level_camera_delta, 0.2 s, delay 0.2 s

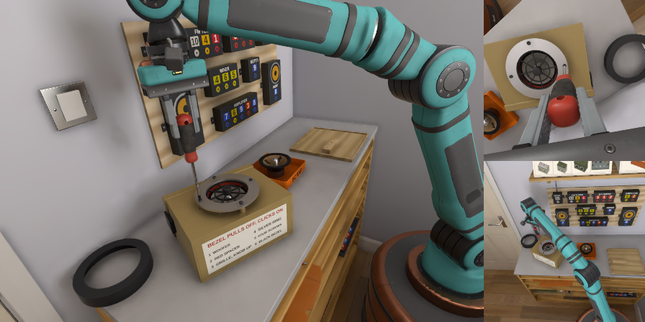R -128 163 473, 0 100 -1, -85 0 -53, 30. Camera 1301, -5 46 89, 99 10 0

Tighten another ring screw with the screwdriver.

R498503499500624499491
